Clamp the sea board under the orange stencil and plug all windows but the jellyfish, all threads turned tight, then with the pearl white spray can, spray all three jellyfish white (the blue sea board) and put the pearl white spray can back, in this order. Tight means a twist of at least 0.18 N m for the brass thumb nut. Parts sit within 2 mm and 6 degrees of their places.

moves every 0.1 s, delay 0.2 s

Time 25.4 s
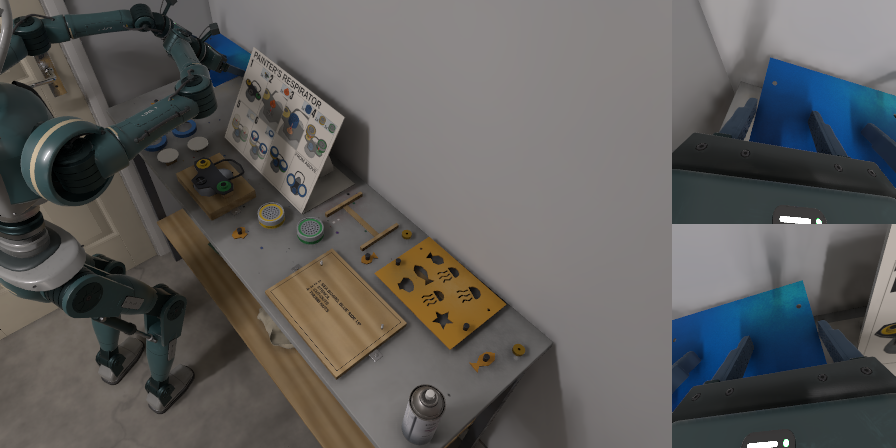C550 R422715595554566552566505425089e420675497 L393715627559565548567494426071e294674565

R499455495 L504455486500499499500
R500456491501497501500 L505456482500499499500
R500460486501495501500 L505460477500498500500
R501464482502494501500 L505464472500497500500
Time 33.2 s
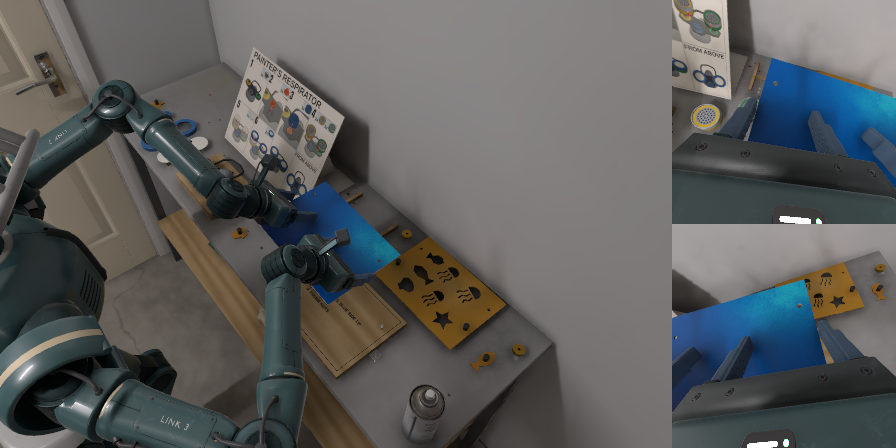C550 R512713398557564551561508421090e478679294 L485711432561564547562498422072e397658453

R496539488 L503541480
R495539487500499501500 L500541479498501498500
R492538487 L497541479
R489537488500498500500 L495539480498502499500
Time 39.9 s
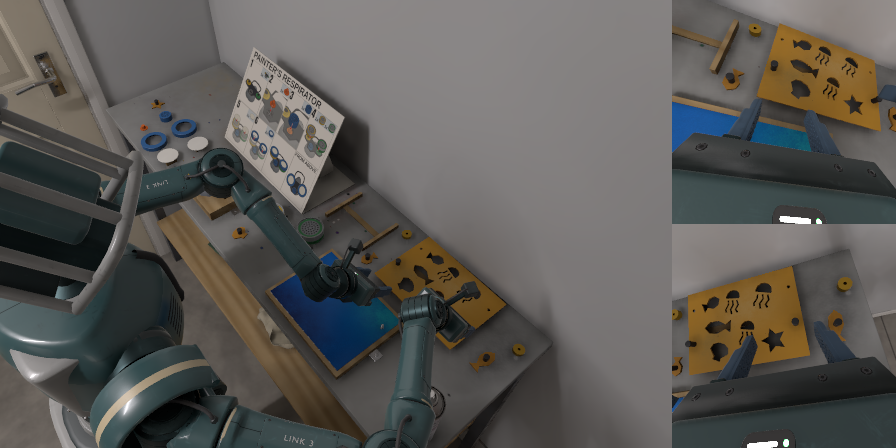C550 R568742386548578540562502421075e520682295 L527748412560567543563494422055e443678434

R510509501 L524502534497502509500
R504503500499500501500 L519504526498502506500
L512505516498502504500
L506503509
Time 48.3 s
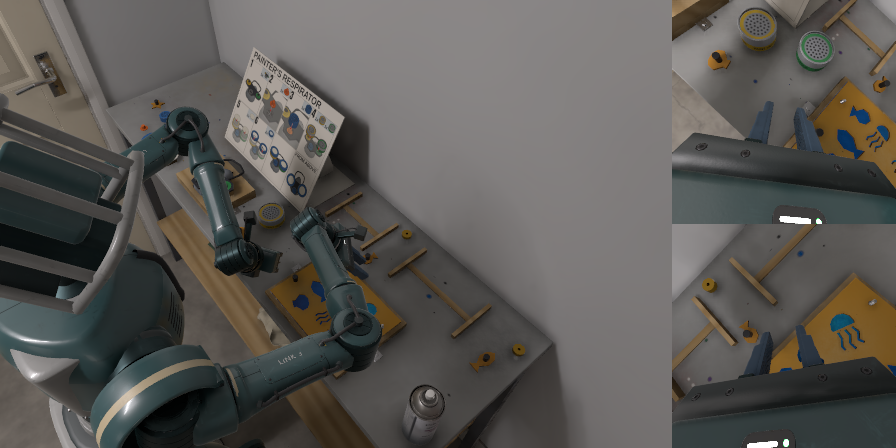C550 R519749425558582503506499400033e509694349 L461745429519579559595500468030e421674461

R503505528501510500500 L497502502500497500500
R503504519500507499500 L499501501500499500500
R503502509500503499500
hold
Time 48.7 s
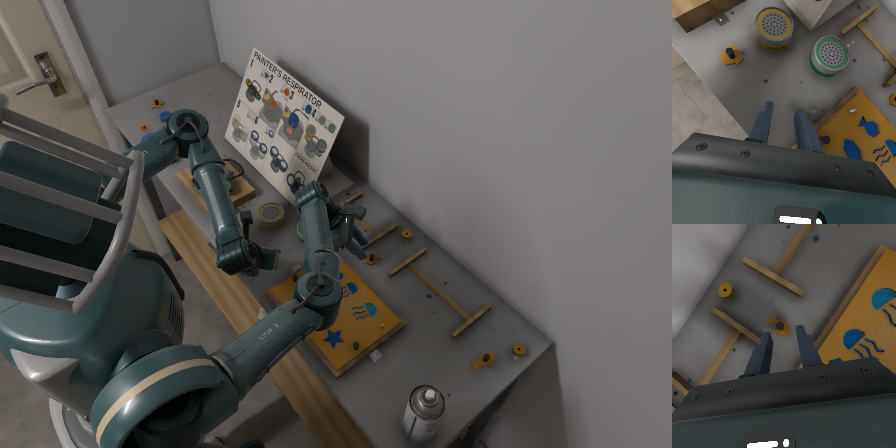C550 R520751439557582492487500401033e493694368 L459746431514579560597501476030e421676462

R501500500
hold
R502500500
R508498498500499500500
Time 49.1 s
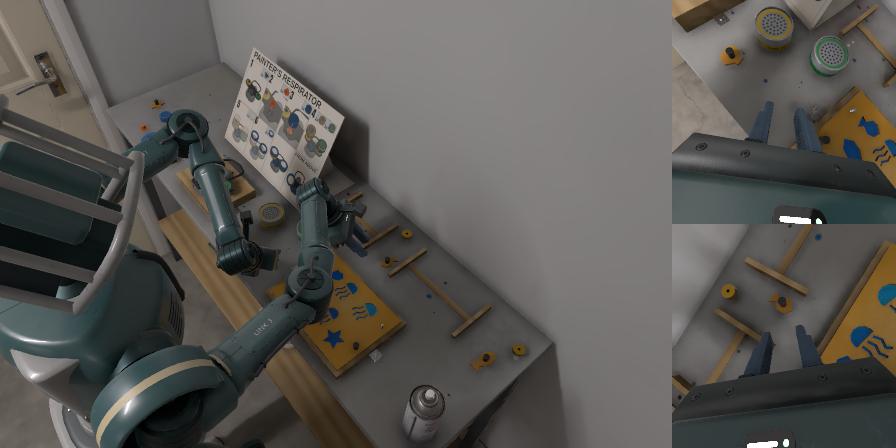C550 R521751440558581492485500401033e489694371 L459747430514579560597501476030e421676462

R515497496500498500500
R522498495501497500500
R525500494501497500500
R521501495500497500500
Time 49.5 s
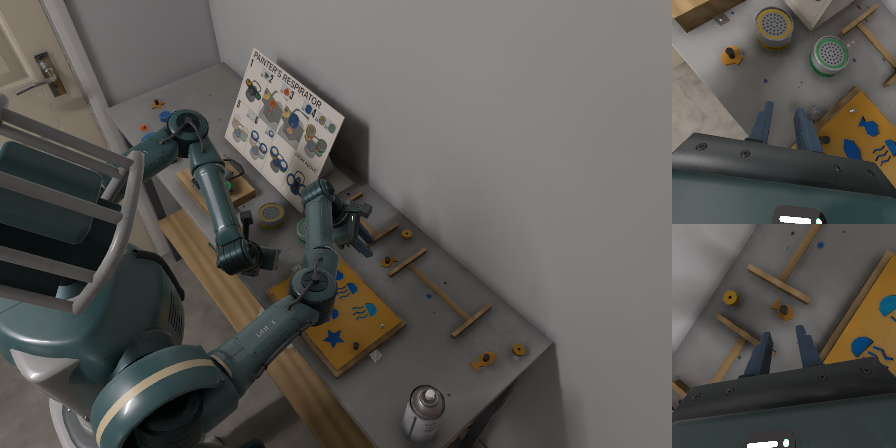C550 R526751439558581494488500401033e492694369 L459747430514579560597501476030e421676462

R514502497500498500500
R507502498
hold
hold
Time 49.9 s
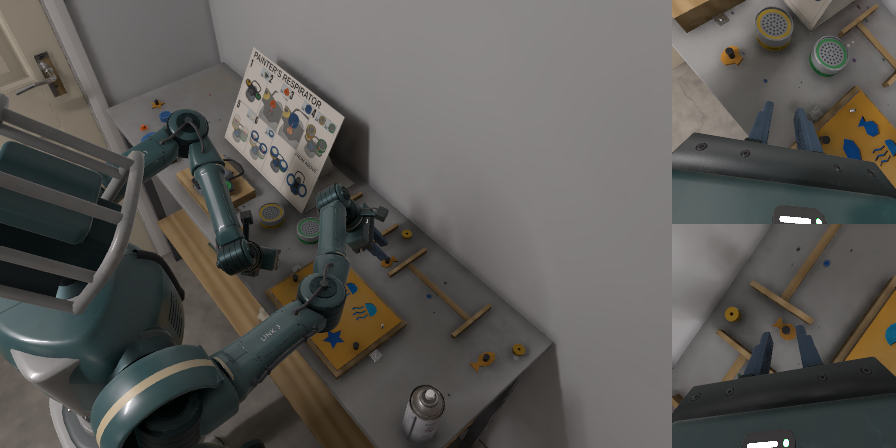C550 R533751437558581495491501400033e495694366 L459746430514579560597501476030e421676462

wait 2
R502503500
R504508500
R506513499
R507516499
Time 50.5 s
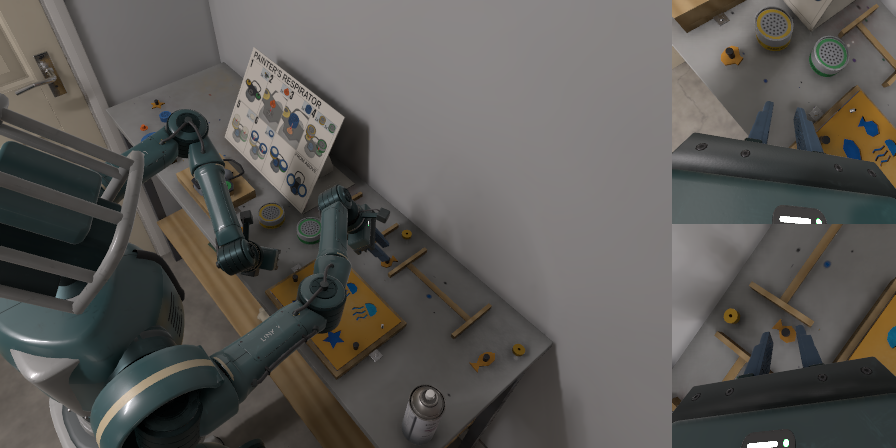C550 R534752437558581495491501400033e495694366 L459746430514579560597501476030e421676462

R506515499
R503512500
R501506500
hold
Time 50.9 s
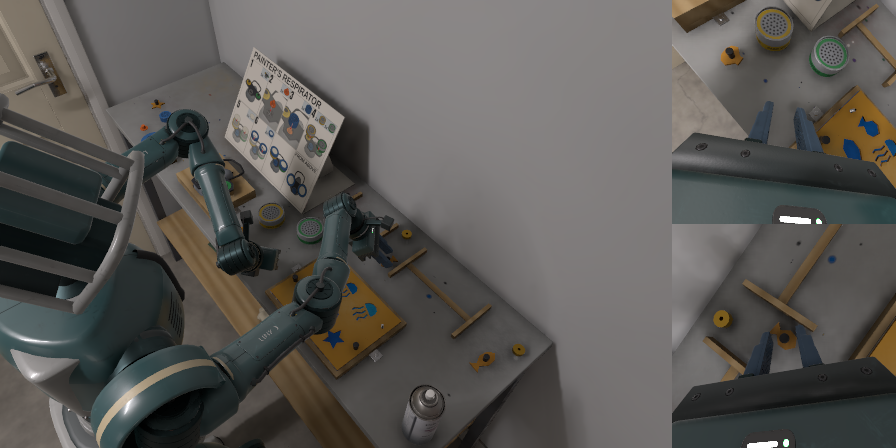C550 R536758437558581495491501400033e492697367 L459747430514579560597501476030e421676462

hold
R501500500500500500467
hold
hold
hold
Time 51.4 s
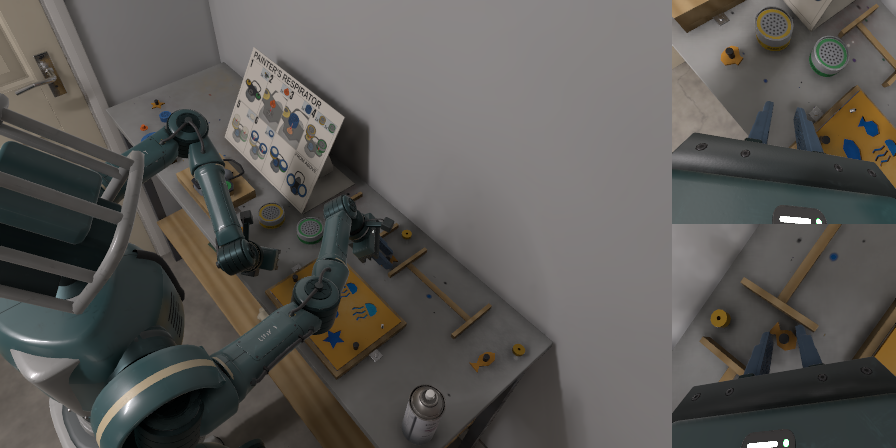C550 R536759437558581495491501400029e492697368 L459747430514579560597501476030e421676462

hold
hold
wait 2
R500496500 L495499506499499500503
R500491500500499500500 L488498515497497500500
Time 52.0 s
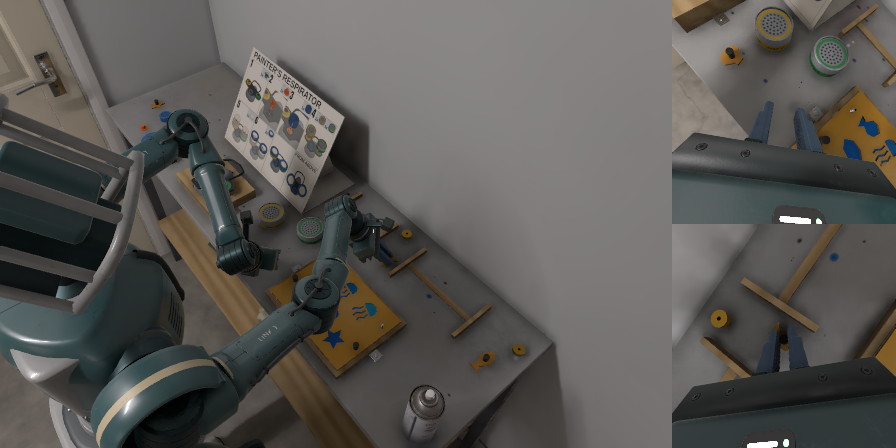C550 R536759437558581495491501400012e492697368 L459747430514579560597501476030e421676462

R499485499500497500500 L479499526495495501500
R497483499500494500500 L472501534494494501500e455492525
R495487499500490500500 L468505538494493501500e448491525
R493492499500485500500 L468508539493493500500
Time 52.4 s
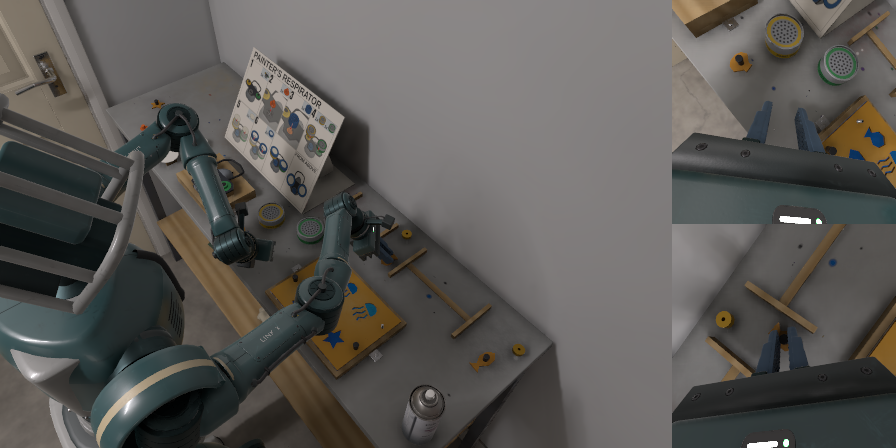C550 R536755437558581497494501400012e496695364 L453746439511582556598500481033e407674470

R492495498500483500500 L472512534493494500500
R492496497499482501500 L477512527495495501500
R492497497499482501500 L485508518497497501500
R491497497500482500500 L493504509499498500500
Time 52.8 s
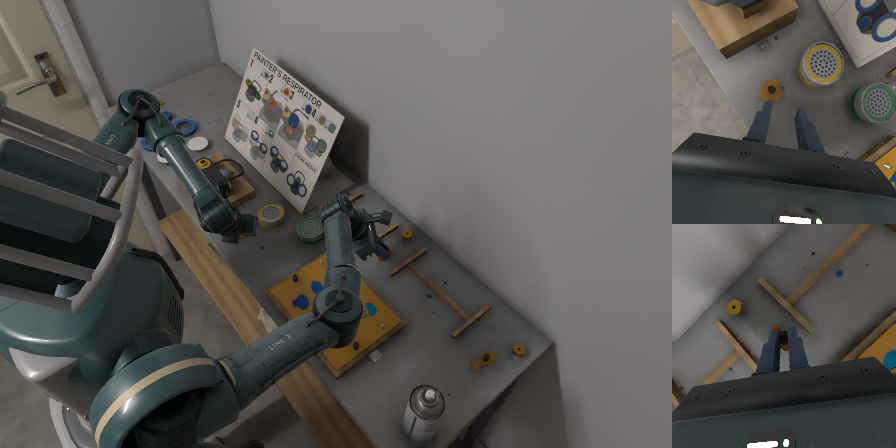C550 R533752436558581508513501401012e503693358 L441749453506587549599499490033e389673476

R490497497501482500500
R490497497500482500500
R490498497500482500500 L500500500
R490498497500482500500
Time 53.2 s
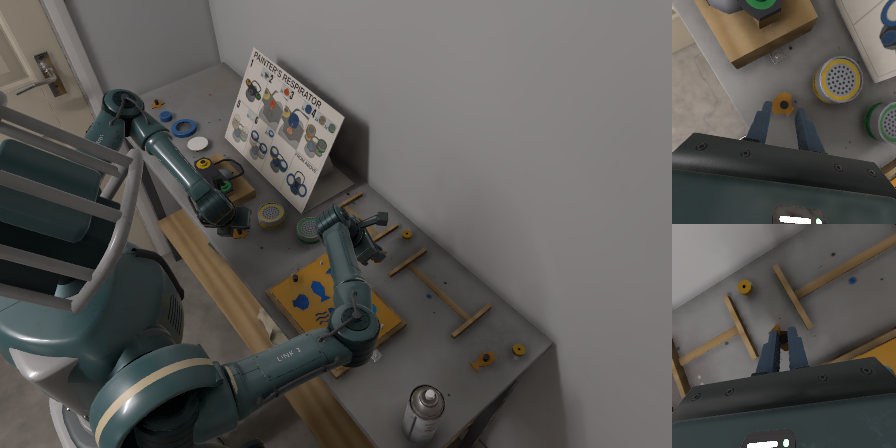C550 R529750435553581523539501408012e509692349 L437752458504588547600499493033e382674477

R490498497500482500500
R490498497500481500500
R490499497500481500500
R489499496499482500500
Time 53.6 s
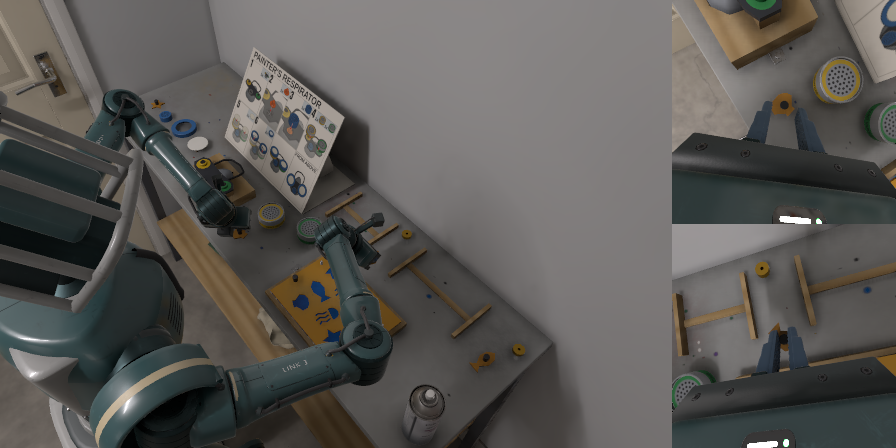C550 R524749433544581538566500425012e514691339 L437752458504588547600499493033e382674477

R489499496499482500500
R489499496500482500500
R490499496500482500500
R489499496500482500500
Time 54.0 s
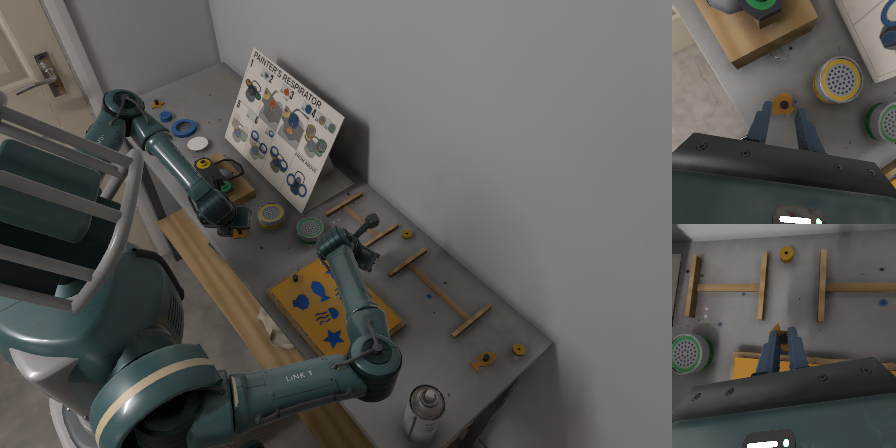C550 R520749432532582548584499446012e517690332 L437752458504588547600499493033e382674477

R489499496500482501500
R488500495500482501500
R489500495500482500500e504493489
R488501495500482500500
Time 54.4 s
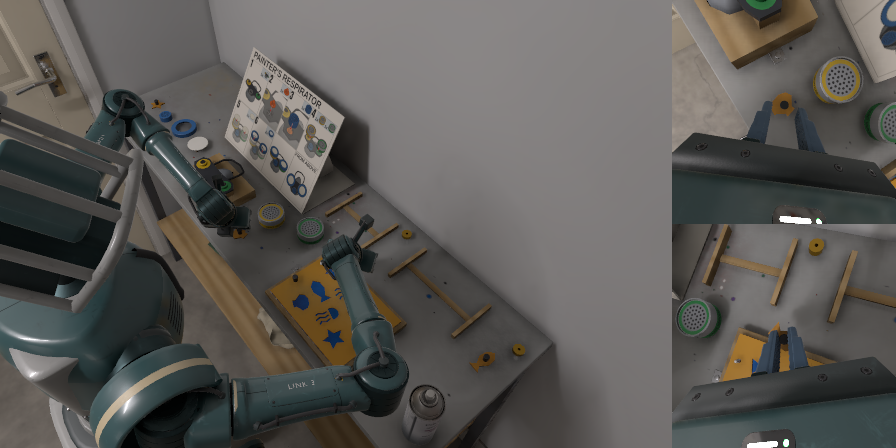C550 R515748430519582554594500467012e518689328 L437752458504588547600499493033e382674477

R489501495500482500500
R489501495500481500500
R489501495500482500500
R488502494500482500500
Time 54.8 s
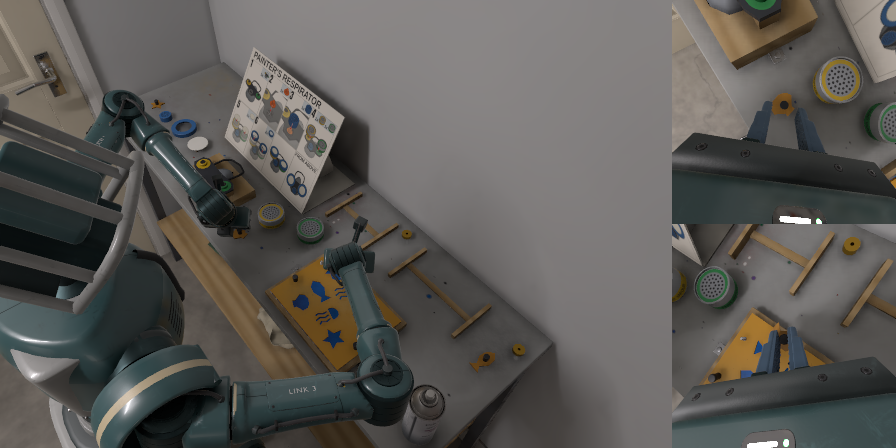C550 R510748427502582558600500497012e520687323 L437752458504588548600499493033e382675477

R488502494500482500500
R490502495500483500500
R492502496500486499500
R495502497500491499500
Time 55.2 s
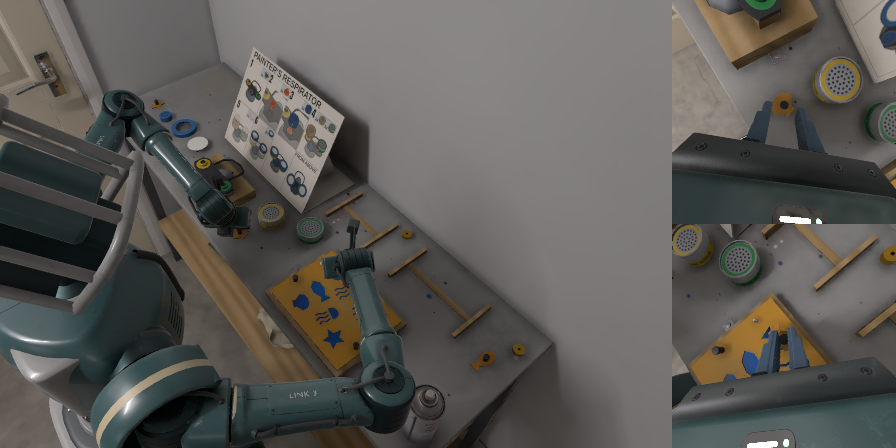C550 R505749425488582557598500521012e520688322 L437752458504588547600499493033e382675477

R497501498500496500500
hold
R500500500
hold
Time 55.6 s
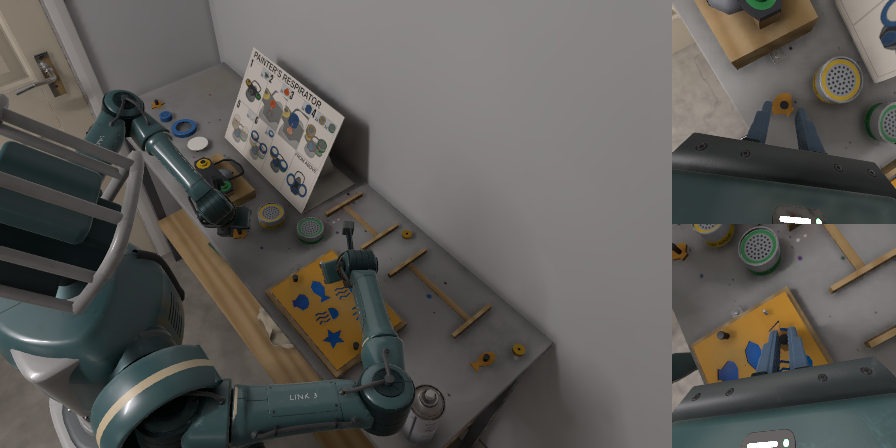C550 R503750424480582554594500535012e520689321 L437752458504588547600499493033e382675477

Le501497500
R498503502500499500500 L501504502
R497506504 L501508505500501500500
R497507504 L501513507
R498507504 L502516508500501500500
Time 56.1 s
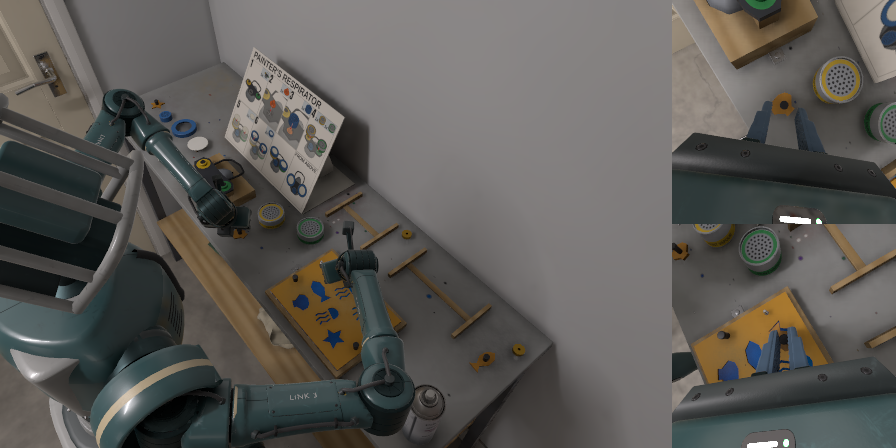C550 R503750424480582554594500535012e520689322 L437752458504588548600499493033e382674477

R499507502 L501515506500501500500
R500507500 L501512503500501500467
R500506500 L500506502
R500505500 L500502500
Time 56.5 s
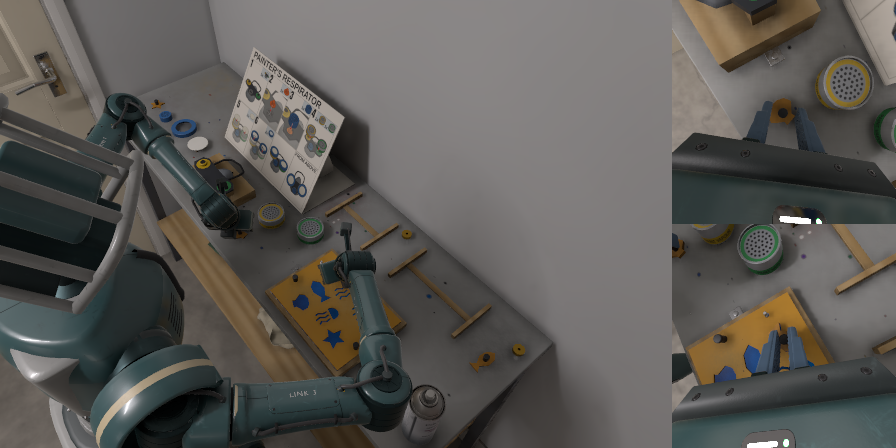C550 R502753426480582554593500535012e519691324 L438758461504588547600500491033e382677477

R500503500
R500502500
hold
hold
